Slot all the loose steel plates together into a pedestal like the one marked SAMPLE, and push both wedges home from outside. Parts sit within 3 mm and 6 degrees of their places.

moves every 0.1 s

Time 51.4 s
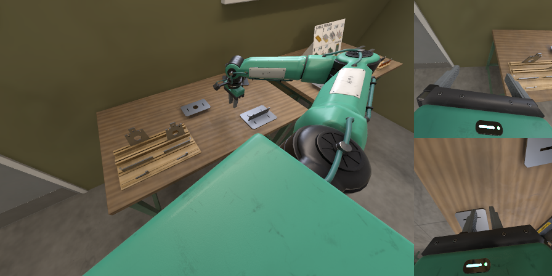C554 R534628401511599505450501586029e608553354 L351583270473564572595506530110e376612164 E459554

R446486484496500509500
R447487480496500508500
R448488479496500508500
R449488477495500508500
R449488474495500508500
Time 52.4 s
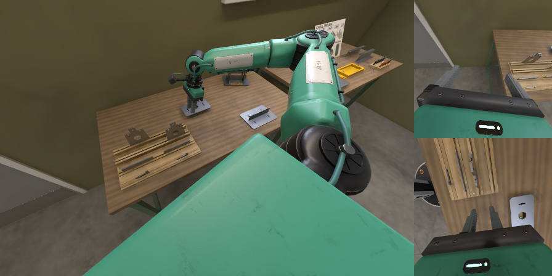C554 R479615375482598490450500587029e581546369 L352582270473564572595506530110e376612164 E459554

R455490467496500508500
R459495470496500507500
R466502475496500506500e475500507
R479507484498500504500
R492510493
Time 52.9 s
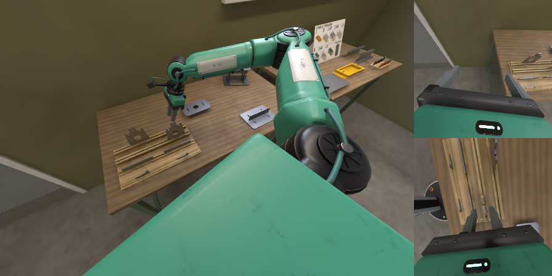C554 R459615361472595484450500587029e568546373 L352583270473564572595505530110e376612164 E459554

R499507498500500501500
hold
hold
hold
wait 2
R502500499
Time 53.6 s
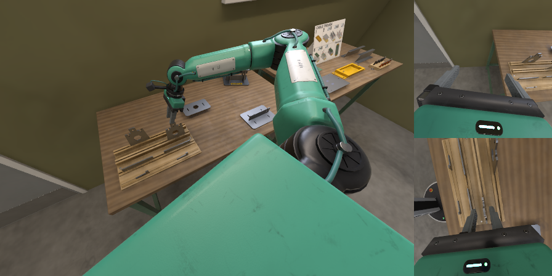C554 R458617360471594483450500587029e567547373 L352582270473564572595505530110e376612164 E459554

hold
hold
hold
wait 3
R501504500
R501511500
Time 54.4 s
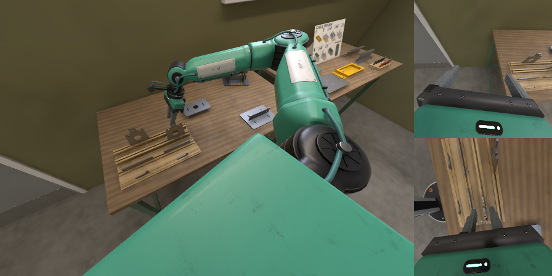C554 R459618361471594483450500587029e567548373 L352582270473564572595506530110e376612164 E459554

R501519500
R500525500
R500526500
R501523500
R501516500
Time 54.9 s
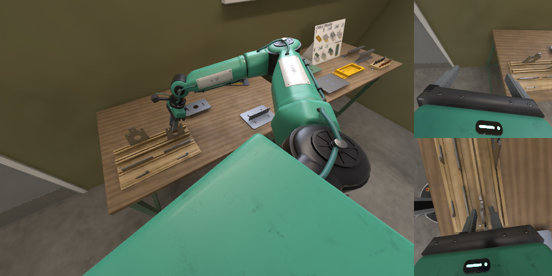C554 R459631361471594483450500587029e565553374 L352582270473564572595505530110e376612164 E459554

R501511499
R501505499
hold
hold
R501499499500500499470
hold
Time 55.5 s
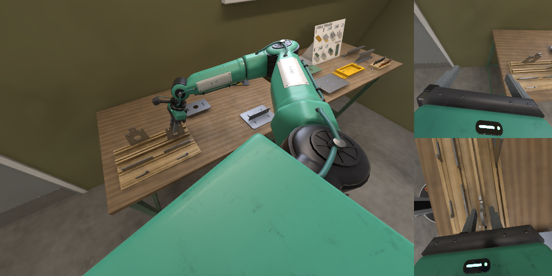C554 R459633361472594483450500587028e565554374 L352582270473564572595506530110e376612164 E459554

R500499500
hold
R500498499
R501494499
R501487499
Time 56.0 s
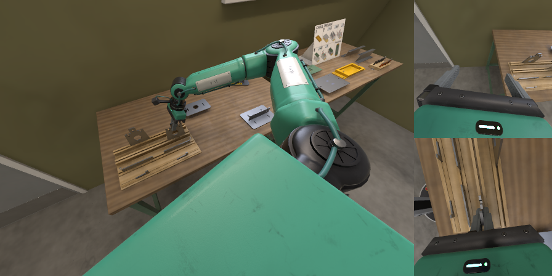C554 R459633361472595483450501587005e564554374 L352582270473564572595506530110e376612164 E459554

R501478499e502490500
R501471499e502487499 Le500500501
R501474499e501488499
R501483499e501495500 Le498502502
R500490500
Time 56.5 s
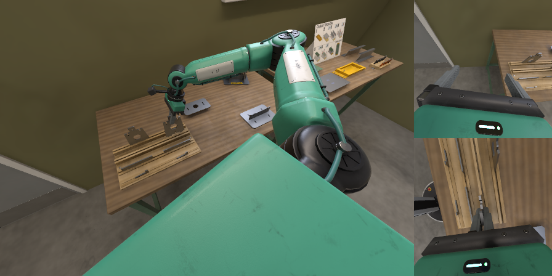C554 R459621361472595483450501587005e566549374 L352582270473564572595505530110e376611164 E459554

hold
hold
hold
R506498502500502501500
R512497507500504501500
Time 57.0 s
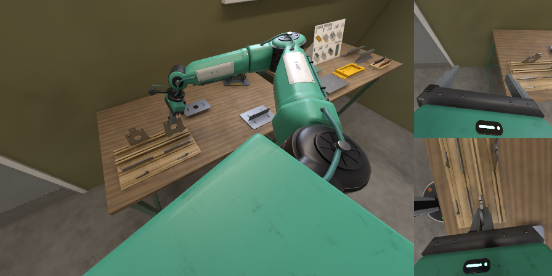C554 R459621361471594484451500587005e568549373 L352583270474564572595505530110e376612164 E459554

R522497513500507500500
R531496519500510500500
R539496525500513500500
R544495528500515500500e542500484
R546496528500515500500e542501482
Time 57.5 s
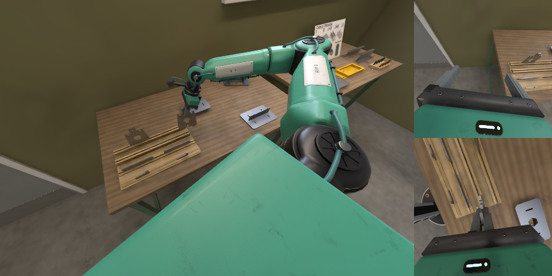C554 R476620373469594490470500595005e586550367 L352582270473564572595506530110e376612164 E459554

R545495528500515500500e538502481
R546496528500516500500e535502480
R546496527500516500500e536504478
R547495525500516500500e533504477
R548495524501516500500
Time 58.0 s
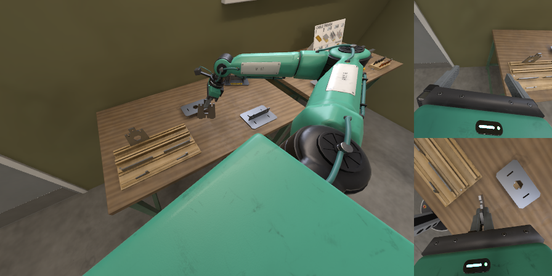C554 R501619389467594499500500600005e607552355 L352583270473564572595506530110e376612164 E459554

R548496523501516500500
R549496521500516500500
R550495520500517500500
R550495519500517500500
R551495517500516500500
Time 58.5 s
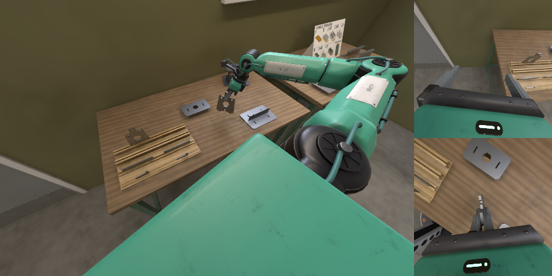C554 R528617401468594510531500595005e622555341 L352583270473564572595506530110e376612164 E459554

R552495515500516500500e519507474
R552495514500517500500e518508475
R551495513500517500500e516507476
R552495511500517500500e515505476
R553495509500517500500e513506477
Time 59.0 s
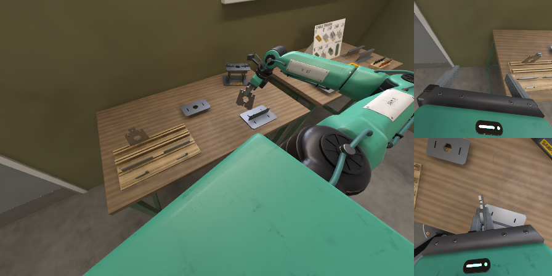C554 R557615410473594519559500581005e632558327 L351582270473564572595506530110e376612164 E459554

R554495508500517500500
R553495507501517500500
R553496506501517500500
R552498506500516500500e507503484
R543506505500513500500e505506487
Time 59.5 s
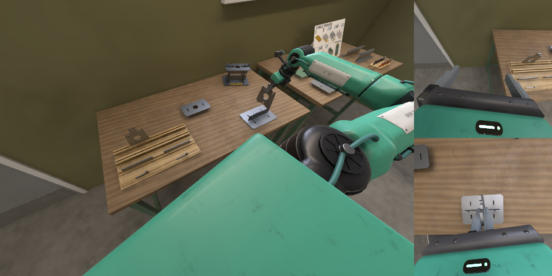C554 R586615415480594527581501558005e638560315 L351582270473564572595506530110e375612164 E459554

R532515503500510500500
R517516501500506500500
R505512499
R499505498
hold
